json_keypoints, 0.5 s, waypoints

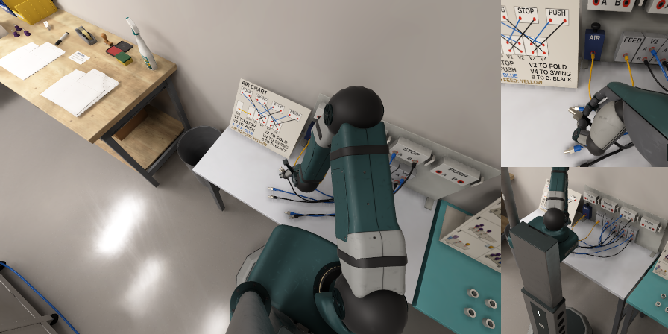R 411 277 974, -12 59 -80, 88 -30 -36, 2, tips 19 35 106, 19 59 108, 6 45 62. Base. Camera -6 205 1846, 38 22 -90, 50 -86 0
{"arm": {"points": [426.1, 206.8, 1070.0, 401.6, 280.7, 978.0, 421.1, 274.0, 970.1], "thumb": [19.0, 34.8, 105.8], "index": [18.7, 58.5, 107.9], "middle": [6.2, 45.2, 62.4]}, "base": [0.0, 0.0, 0.000]}

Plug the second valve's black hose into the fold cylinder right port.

{"arm": {"points": [478.9, 154.6, 1112.4, 478.5, 242.8, 1030.5, 488.4, 229.9, 1018.9], "thumb": [19.9, 49.9, 97.9], "index": [21.2, 43.5, 98.9], "middle": [6.3, 44.4, 62.9]}}
